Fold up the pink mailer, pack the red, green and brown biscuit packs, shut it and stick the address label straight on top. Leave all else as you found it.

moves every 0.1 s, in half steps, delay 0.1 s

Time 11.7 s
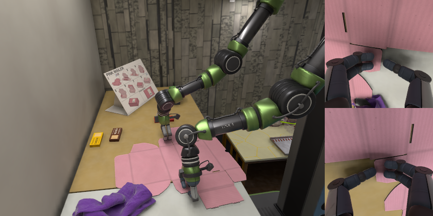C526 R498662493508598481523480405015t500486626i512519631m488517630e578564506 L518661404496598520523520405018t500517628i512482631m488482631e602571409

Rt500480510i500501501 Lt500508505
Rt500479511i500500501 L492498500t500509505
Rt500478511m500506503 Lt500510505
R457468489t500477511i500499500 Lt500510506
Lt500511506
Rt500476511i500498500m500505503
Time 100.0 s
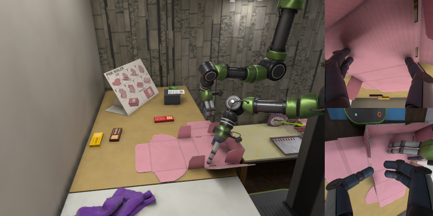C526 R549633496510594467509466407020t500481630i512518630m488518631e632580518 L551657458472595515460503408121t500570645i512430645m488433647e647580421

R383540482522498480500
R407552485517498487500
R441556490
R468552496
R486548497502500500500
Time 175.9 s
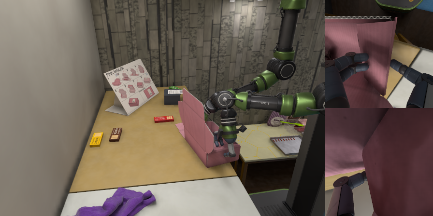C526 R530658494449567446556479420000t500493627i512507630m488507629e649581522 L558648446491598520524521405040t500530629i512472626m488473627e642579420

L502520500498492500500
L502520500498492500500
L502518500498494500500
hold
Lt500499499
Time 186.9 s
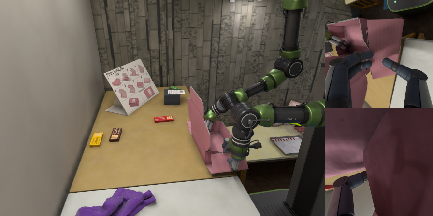C526 R540658499439566457539478411000t500492628i512506629m488507629e659580525 L560643428493578562501562422022t500518632i512479636m488478636e653581412

L500520541532490504500i500490495m500492492
L498502538502494500500i500495498m500498497
L497492536478496498500i500500501m500502502
L497488536468498496500
L497490536464498497500t500501501
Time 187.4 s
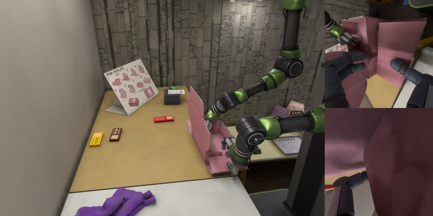C526 R540658499439566457539478411000t500492628i512506629m488507629e659580525 L560646435487564576505577436048t500532629i512467629m488466627e655581412

L497492536464498497500
L495496536464498497500t500501501
L497502536464498495500
L495504534466498495500
L496506530468498496500
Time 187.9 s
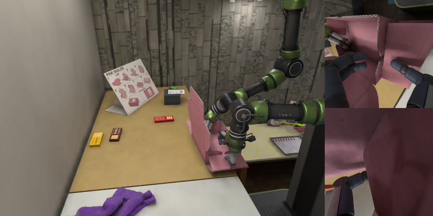C526 R540658499439566457539478411000t500492628i512506629m488507629e659580525 L559645443488582555508557418047t500533630i512469630m488468630e653581414

L498510522470498496500
L499514514475500495500
L500510508482500496500
hold
L502504500
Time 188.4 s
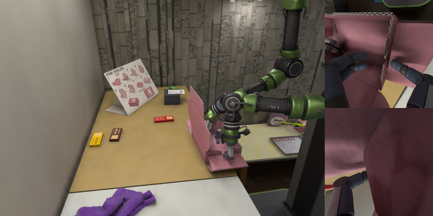C526 R540658499439566457539478411000t500492628i512506629m488507629e659580525 L558646447490592538510539408047t500533630i512469630m488469630e648580417

Lt500499500
Rm500491495
hold
hold
L503472495506500501500
L506442489510500502500
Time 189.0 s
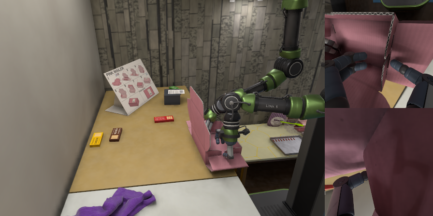C526 R540658499439566457539478411000t500492628i512506629m488507629e659580525 L558647447490593536510537408046t500532630i512469630m488469630e647580417

L508418471516500503500
L512418451520500504500
L516442424526500503500
L518474402532500504500
L520512392540502506500
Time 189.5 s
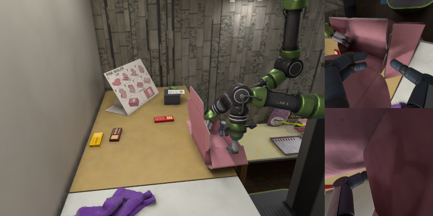C526 R540658499439566457540478411000t500492628i512506629m488507629e659580525 L560632439489587548509549413046t500532630i512469630m488469630e652581414

L519540398544502507500
L516562422544502507500
L511570447538500506500
L506556471525500505500
hold
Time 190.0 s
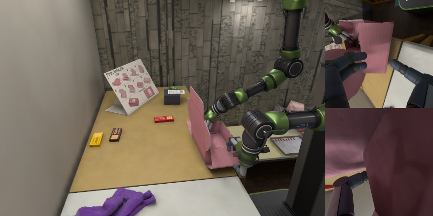C526 R540658499439566457539478411000t500492628i512506629m488507629e659580525 L563641423487569571506572431046t500532630i512469630m488469630e657581412

hold
hold
hold
L504518503506500501500
L502532509510500500500
L501544515516502501500
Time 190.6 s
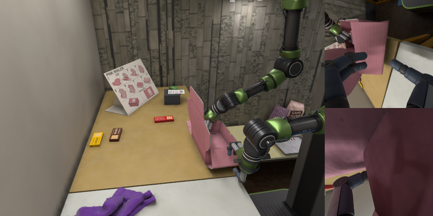C526 R540658499439566457539478411000t500492628i512506629m488507629e659580525 L562643422486567573505574433046t500532630i512469630m488469630e656581411

L500546520516502501500
L500536533514502503500
L498522542510500502500
L498502540
L497486534498498500500
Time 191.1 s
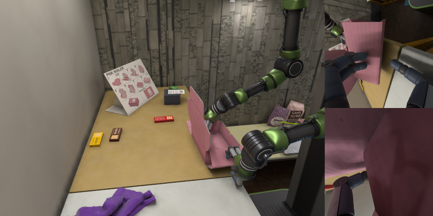C526 R540658499439566457539478411000t500492628i512506629m488507629e659580525 L562651428486559580504581441046t500532630i512469630m488469630e654581411

L498476530490498498500i500501501
L498472530482498498500
L497474534474500497500
L496478538468498496500
L494484542464498495500
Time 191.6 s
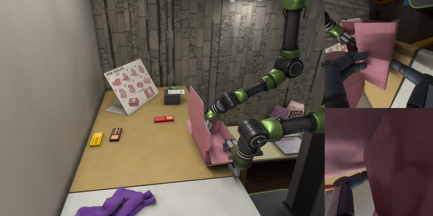C526 R540658499439566457539478411000t500492628i512506629m488507629e659580525 L561647435486565575505576435046t500532630i512469631m488469630e656581412

L493490544462498494500
L493496544462498494500
L494500542462498494500
L496506538462498494500
L498510532464498495500
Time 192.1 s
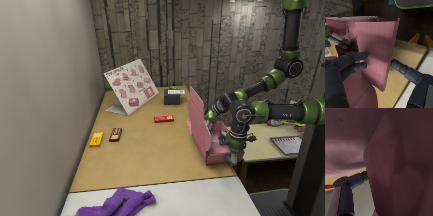C526 R539658499439566457540478411000t500492628i512506629m488507629e659580525 L560645443488582555509557418046t500532630i512469631m488469630e653581414

L498508522476500497500t500500499
L500506510
Rt500506499m500490495
hold
L502502498500500500500t500499500
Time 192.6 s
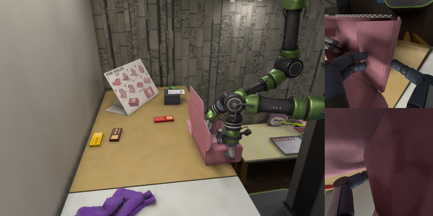C526 R539658499439566457540478411000t500492628i512506629m488507629e659580525 L559646447489590541511542410046t500533629i512469631m488469630e649581416

hold
L502506498496500499500t500500501m500505500
L502512500490498498500
L502518500485498495500
L504522501483498494500m500505501
L502524498483498494500t500496499i500503499m500502500
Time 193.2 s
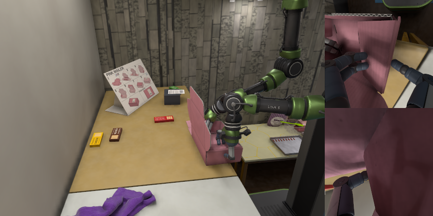C526 R540658499439566457539478411000t500492628i512506629m488507629e659580525 L559647447490592539511540409045t500533630i512469631m488472630e648580417

L503526496480498496500
L503528495482500496500t500495498i500504499
L503532495484500497500t500496499i500504500m500502500
L503536495m500503499
L503540495498500500500t500498500i500503500
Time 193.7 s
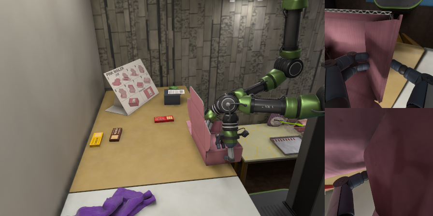C526 R540658499439566457540478411000t500492628i512506629m488507629e659580525 L560652446493596526513526404038t500529628i512473630m488474630e644580419

L503536495t500497499m500503499
Lt500497499i500503499m500503499
L503512496t500496499i500503499m500504500
Lt500496499i500503499m500504500
Lt500496499i500503499m500504500
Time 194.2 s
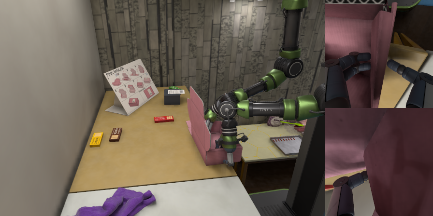C526 R540658499439566457540478411000t500492628i512506629m488507629e659580525 L560658446493597525513526404030t500525627i512477630m488478629e643579419

Lt500496499i500504499m500504499
Lt500496499i500504499m500505499
R502500498500500500500 L502500498t500495499i500504500m500505499
Lt500494498i500504499m500505499
Lt500494498i500504499m500505499
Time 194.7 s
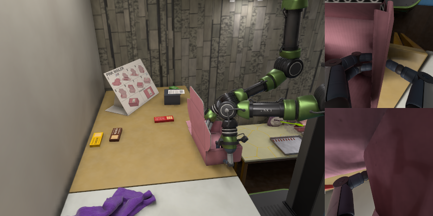C526 R540658499439566457540478411000t500492628i512506629m488507630e659580525 L560658445493597525513525404022t500521627i512481629m488482629e643579419

Lt500494498i500504499m500505499
Lt500494498i500504499m500505499
Lt500495499i500503500
Lt500497501i500501501m500502500
Lt500500501i500499501m500500501
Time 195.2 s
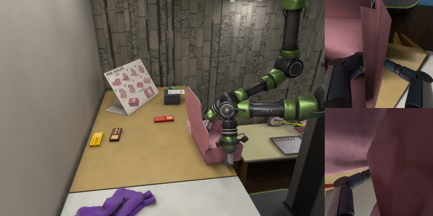C526 R539657499439566457539478411000t500491629i512506629m488506630e660580525 L560658445493597525514525404013t500517626i512486628m488487629e643580419

R505506497t500509496i500487488m500490492 Lt500501502i500498501m500499501
R505512497500500498500t500511494i500486487m500488491 L500500502t500501501
R507516497t500512494i500485487 L500498502502500502500t500501501i500498501m500499500
R509518498501500496500t500511495
R509516498
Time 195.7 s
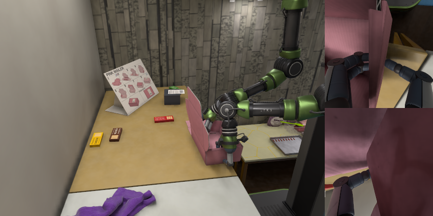C526 R539658499439566457539478411000t500492628i512506629m488506629e659580525 L560658445493597525513526404018t500520629i512484630m488485630e643579419

Lt500499500
L500502500t500499500
hold
Li500499500m500501500
L502502498502500500500t500495497i500502499m500502499
L503502495508500502500t500489494i500507497m500507497
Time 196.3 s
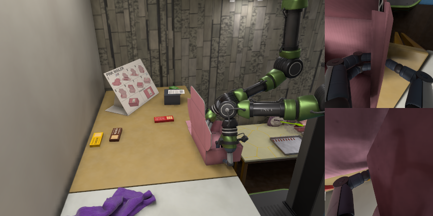C526 R539658499439567457539478411000t500492628i512506629m488506629e659580525 L559658446492596525513526404020t500521630i512483630m488484631e644580419

L504502491512500502500t500483490i500511495m500512494
L502502490t500483489i500511494m500512493
L502502492508500502500t500486492i500509496m500511495
L501502494506500501500t500489495i500508498
L501502494
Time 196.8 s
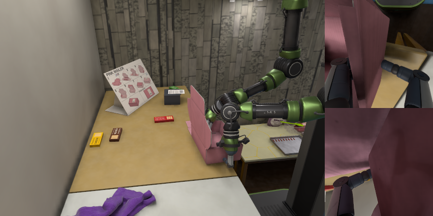C526 R539658499439567457539478411000t500492628i512506629m488506629e659580525 L560658444492595531513532406004t500512624i512490627m488490628e645580418

L502502492504500501500i500509497m500510495
L504502493504500501500t500488494i500510496m500512495
Lt500488493m500512494
hold
Li500511494m500513492
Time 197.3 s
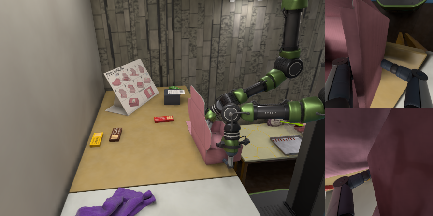C526 R539658499439567457539478410000t500492628i512506629m488506629e659580525 L560658444491594533513534407004t500511626i512490629m488490629e646580417

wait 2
R507512497500498502500 L503502496486500497500
R507512497499498504500 L503504496473500494500
L502504498462500494500
L502504498456500493500
L502504500456500493500
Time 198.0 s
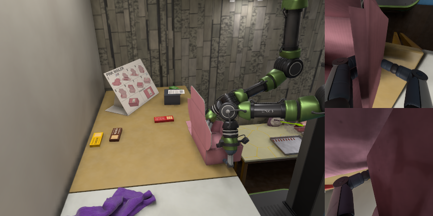C526 R539658499438566457540479411000t500492628i512506629m488506629e659580525 L560658443493597522513523404003t500511626i512490628m488491629e643579419

L502504500456500493500i500510496
L502502500468500496500
hold
Lt500486490i500509497m500512494
hold
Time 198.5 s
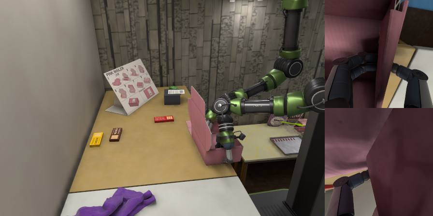C526 R539658499439566457540479411000t500492628i512506629m488506629e659580525 L560659443497600497514497401004t500512628i512491628m488491628e636577425

hold
Lt500489493i500506498m500509496
Lt500496498i500502500m500503499
Lt500501500i500499500m500499500
Lt500502500i500498500m500498500
Lt500503499i500496500m500496500
Lt500503499i500496500m500496500
hold
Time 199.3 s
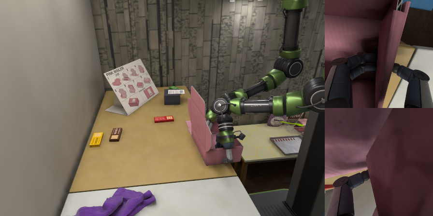C526 R539658499439566457540479411000t500492628i512506629m488506629e659580525 L560659443497600496514497401009t500515629i512489628m488489629e636577425

Li500498500m500498500
Lt500499500
Lt500499500
hold
hold
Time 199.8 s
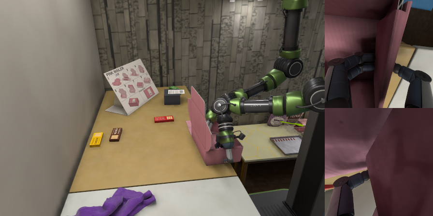C526 R539658499439566457540479411000t500492628i512506629m488506629e659580525 L560659443497600496514496401014t500516628i512485629m488486629e636577425

L496496497506510511500i500501500
L489492496512522523500
L483488494519534535500m500501499
L477486493522540543500m500501500
L473486492516536552500i500502499
L471486492506528560500
